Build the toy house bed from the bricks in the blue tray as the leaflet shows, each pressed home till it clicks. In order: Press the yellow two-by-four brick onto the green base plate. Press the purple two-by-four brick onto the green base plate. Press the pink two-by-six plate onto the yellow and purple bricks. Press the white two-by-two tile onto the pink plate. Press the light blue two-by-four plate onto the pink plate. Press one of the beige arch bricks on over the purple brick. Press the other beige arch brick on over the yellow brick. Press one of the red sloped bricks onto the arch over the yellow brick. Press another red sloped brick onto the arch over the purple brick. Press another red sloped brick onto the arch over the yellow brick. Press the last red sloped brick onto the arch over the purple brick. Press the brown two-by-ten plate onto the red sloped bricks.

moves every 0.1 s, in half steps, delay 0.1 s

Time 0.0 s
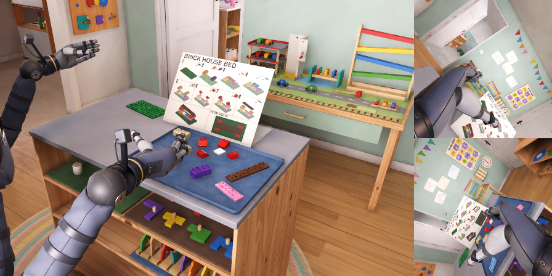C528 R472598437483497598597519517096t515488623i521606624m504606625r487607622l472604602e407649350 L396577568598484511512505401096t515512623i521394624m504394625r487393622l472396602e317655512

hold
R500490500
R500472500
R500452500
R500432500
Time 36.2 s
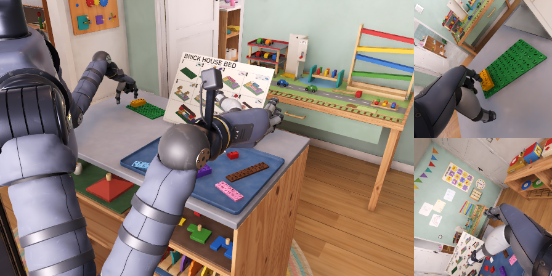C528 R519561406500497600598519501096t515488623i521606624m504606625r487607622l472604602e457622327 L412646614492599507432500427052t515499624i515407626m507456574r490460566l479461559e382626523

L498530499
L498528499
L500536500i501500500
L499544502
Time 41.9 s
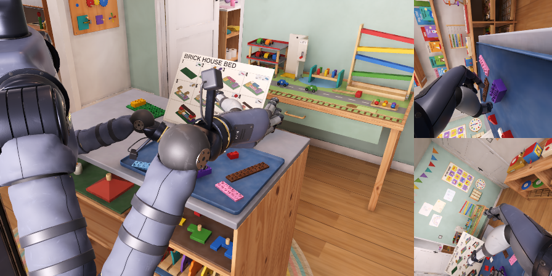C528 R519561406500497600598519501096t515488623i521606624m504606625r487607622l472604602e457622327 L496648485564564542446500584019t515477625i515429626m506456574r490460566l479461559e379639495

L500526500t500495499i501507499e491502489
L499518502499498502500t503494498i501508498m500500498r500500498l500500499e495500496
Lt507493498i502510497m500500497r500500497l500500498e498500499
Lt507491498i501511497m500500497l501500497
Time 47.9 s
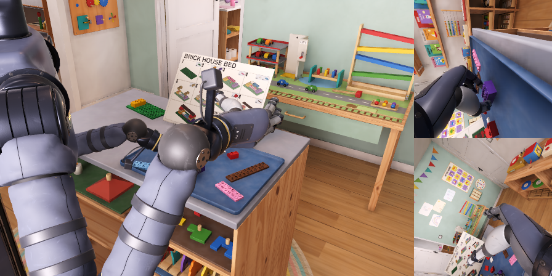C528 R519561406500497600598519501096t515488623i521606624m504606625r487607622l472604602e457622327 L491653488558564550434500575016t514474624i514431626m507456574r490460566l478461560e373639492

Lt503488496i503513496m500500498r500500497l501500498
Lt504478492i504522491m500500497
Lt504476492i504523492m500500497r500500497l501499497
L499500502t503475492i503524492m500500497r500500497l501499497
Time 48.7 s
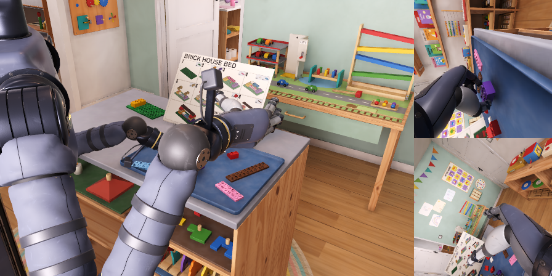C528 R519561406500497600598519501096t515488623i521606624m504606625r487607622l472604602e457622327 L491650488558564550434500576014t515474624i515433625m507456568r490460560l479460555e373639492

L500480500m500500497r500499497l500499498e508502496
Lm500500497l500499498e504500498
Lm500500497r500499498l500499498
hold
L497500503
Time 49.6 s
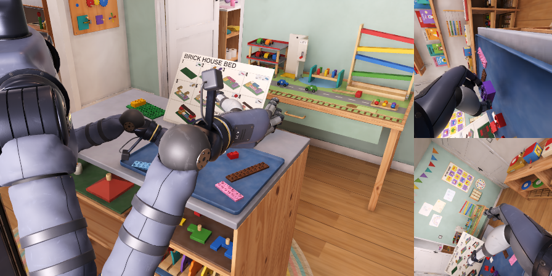C528 R519561406500497600598519501096t515488623i521606624m504606625r487607622l472604602e457622327 L488646491558564551434500576015t516474624i515432626m507455562r490458556l478458551e371637495

L423488592e411446566
L423488598500496500500t500486496i502514496r499499500
L425488602t501484495i503517495
L427490603502498501500t501481494i503519494
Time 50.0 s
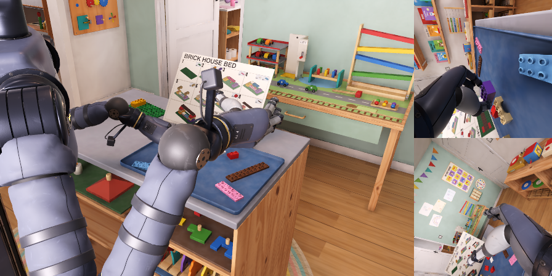C528 R519561406499497600598519501096t515488623i521606624m504606625r487607622l472604602e457622327 L472643510557564551433500574015t516474624i515432625m507455562r490458556l478458551e353626510

L433490605502496501500t502479493i504521493e426388566
L437492606t502476493i504523492e438384555
L445494603t502475492i504525491e457380555
L453496599503498500500e476380553
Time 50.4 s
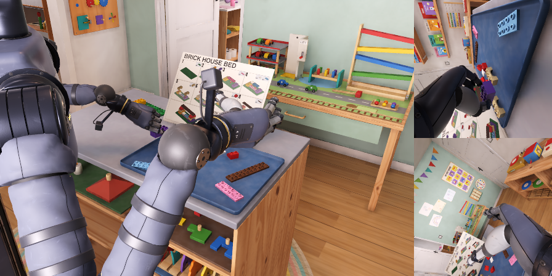C528 R519561406499497600598519501096t515488623i521606624m504606625r487607622l472604602e457622327 L457641533556564552432500573014t515473624i516433625m507455562r490457556l478458551e336600526

L463498594503496500500e492410538
L471500591502496501500e494470508
L475500589502496501500t502476492i504524492e489534475
L482500597t501484495i503516495e503560474
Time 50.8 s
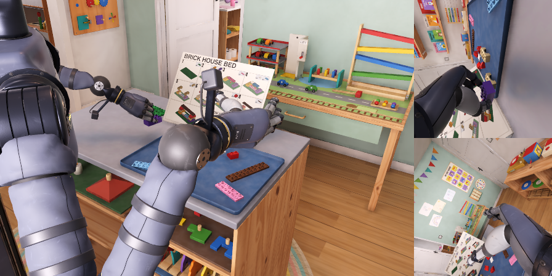C528 R519561406500497600598519501096t515488623i521606624m504606625r487607622l472604602e457623327 L448640554555564554431499572014t515473624i515433625m507455562r490457556l478458551e333582534

L490506612500498500500t500490497i502511497e524550496
L495510624500498500500e540534518
L498510626500496500500e551524530
L499516619t501488497e557520532
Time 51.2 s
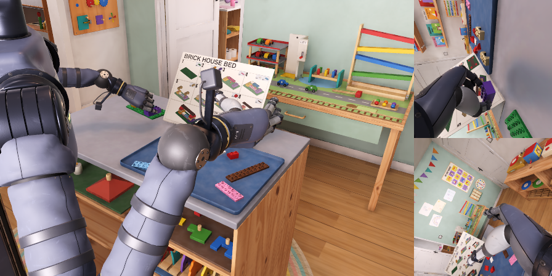C528 R519561406500497600598519501096t515488623i521606624m504606625r487607622l472604602e457622327 L446641579555563555430499571015t515474624i515433625m507455562r490457556l478458551e337593532

L498528608t502485496i502514496
L497538576502498501500t502482495i503516495
L499542536t502480494i503519494
L499532510t502479494i503520494
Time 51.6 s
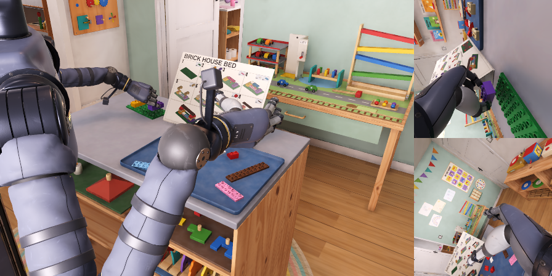C528 R519561406500497600598519501096t515488623i521606624m504606625r487607622l472604602e457622327 L445647601554563555429499570015t515474624i516433625m507455562r490457556l478458551e350598538

Lt501487497i501512497
Lt501489498i500510498
L500500500
Li501511497
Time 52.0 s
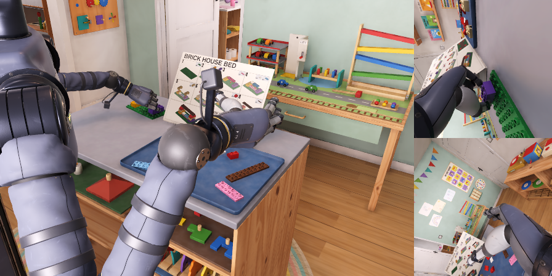C528 R519561406500497600598519501096t515488623i521606624m504606625r487607622l472604602e457622327 L445651602554563556428499570015t515474624i515432625m507455562r490457556l478458551e352601538

L497500500500498497500
L496500499500496494500
L498502499
L500504500
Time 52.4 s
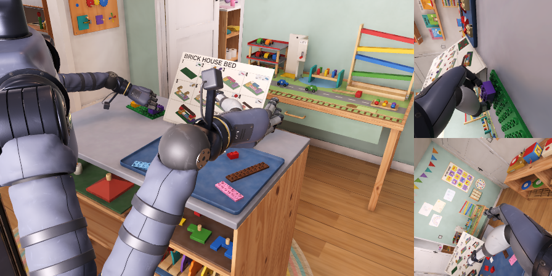C528 R519561406500497600598519501096t515488623i521606624m504606625r487607622l472604602e457622327 L445651603554562557427500569015t515474624i515433625m507455562r490457556l478458551e352602537

L500506500
L500508500
hold
L500504500t502488497
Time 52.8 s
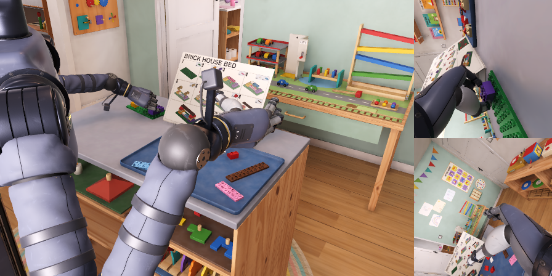C528 R519561406500497600598519501096t515488623i521606624m504606625r487607622l472604602e457622327 L445652603554562557427501569015t515474624i515433625m507455562r490457556l478458551e352603536

hold
Lt502487497i502513497
Lt502486497
L500502500t501494499i501506499
L500500500t500501500i500499500
L500498500t500502500i500498500
L500496500t500503500i500497500
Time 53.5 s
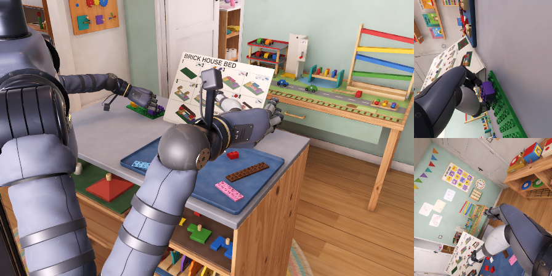C528 R519561406500497600598519501096t515488623i521606624m504606625r487607622l472604602e457622327 L445652603554562557427501569017t514475624i515431625m507455562r490457556l478458551e352603536

L499480502495500503500t500504500i500497500
L498460506488500511500t500506500i500494500m500501504r500501502l500501501e494450529
L498464509479500519500t501505500m500501506r500502506l501503503e508432543
L495482512470500530500r500501505l500502504e533436548
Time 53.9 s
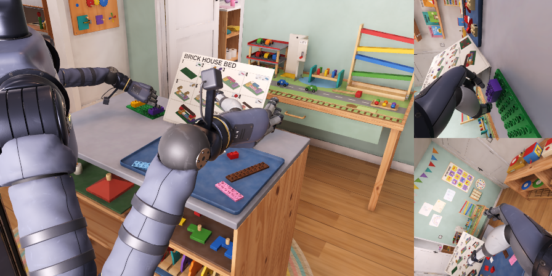C528 R519561406500497600598519501096t515488623i521606624m504606625r487607622l472604602e458622327 L444647603550568553427501569024t514480624i515426625m507456564r490458557l478458551e351598539

L494492516465500533500m499500506r500501503l501502506e552452546
L492494519465500533500t500501500m499500506r500500502e567480535
L492494519467500533500r500500502l501500504e577506520
L494496516469500531500m500500502r500500502e594514519
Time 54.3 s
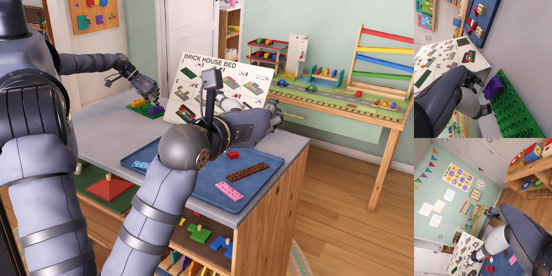C528 R519561406500497600598519501096t515488623i521606624m504606625r487607622l472604602e457622327 L442646606531589532427501568027t515482624i515424625m506456572r490459562l478461557e362588549

L497500513470500530500m500500502r500500502e603510514
L498508512475500526500r500500502l500500501e603500511
L499516510479500522500m500500501e607482509
L502518504486500514500
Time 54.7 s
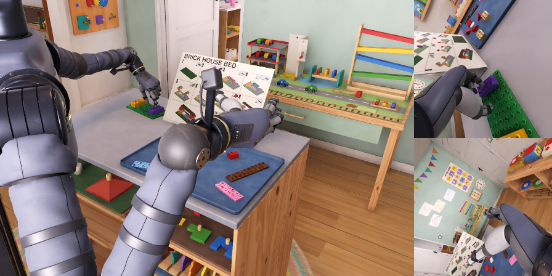C528 R519561406500497600598519501096t515488623i521606624m504606625r487607622l472604602e458622327 L440648608512599512427500568027t515483624i515424625m506456574r490459565l478461559e383590552

L503520500r500501501
L498528499
L499534502
L500538503i501499501
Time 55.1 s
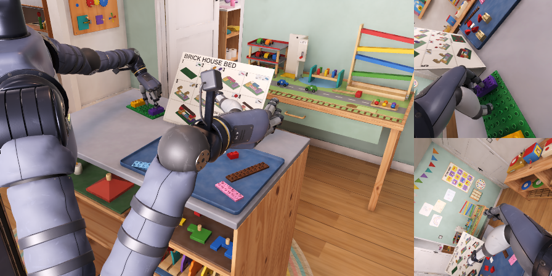C528 R519560405500497600598519501096t515488623i521606624m504606625r487607622l472604602e457622327 L440649608509599507427502568027t515483624i514425625m506456574r490460566l478461559e396586553

L500542503i502498501
L497544503
hold
L499538504i502495502
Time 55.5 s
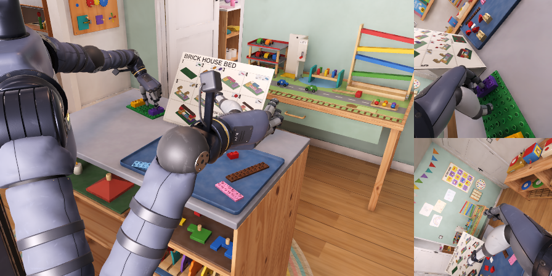C528 R519561405500497600598519501096t515488623i521606624m504606625r487607622l472604602e457622327 L441649608511599507427503568026t515483624i514426624m506456574r490460566l478461559e399584553

L497530503
L497522503i502494502
L499514502i502494502
L500508500
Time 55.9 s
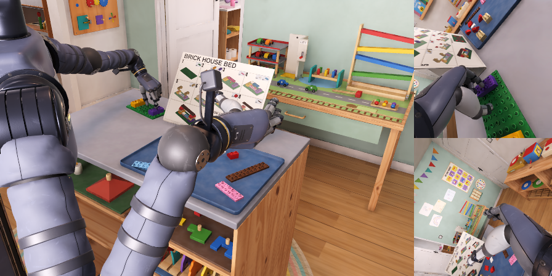C528 R519561406500497600598519501096t515488623i521606624m504606625r487607622l472604602e457623327 L440649608510599507427503568027t515483624i515425625m506456574r490460566l478461559e397586553

L500502500
L501494498i502496501
L503486500
L502474501i499502499
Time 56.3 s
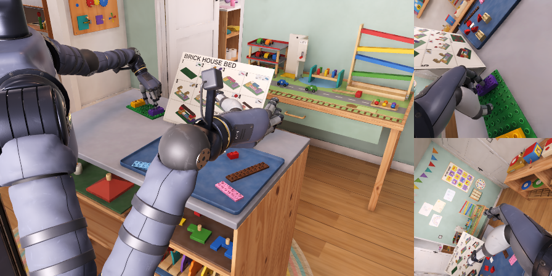C528 R519561406500497600598519501096t515488623i521606624m504606625r487607622l472604602e457622327 L440648608507599507427500568029t515483624i517420627m506456574r490460566l478461559e393587553

L500464500500500500500i498504499
L500470500
hold
hold
